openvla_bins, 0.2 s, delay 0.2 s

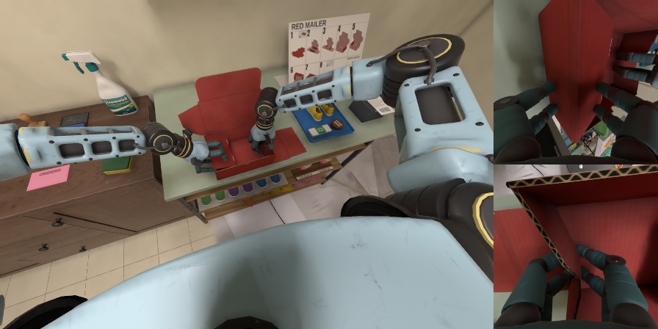R 56 -71 672, -3 48 87, -97 22 -15, 0, tips 17 -6 130, 19 7 130, -19 8 129, -19 -5 129. L -105 -15 593, 53 23 82, 78 -52 -36, 53, tips 19 35 123, 19 -34 125, -19 -35 126, -19 34 124. Base. Head -17 61. Camera 573, 3 -48 -87

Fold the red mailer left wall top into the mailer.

128 128 128 128 128 128 0 128 128 128 128 128 128 128 128 128 128 128 128 126 131 132 122 110 138 116 128 128 128 128 128 127 128 128 128 128 128 128 128 128 128 128 128
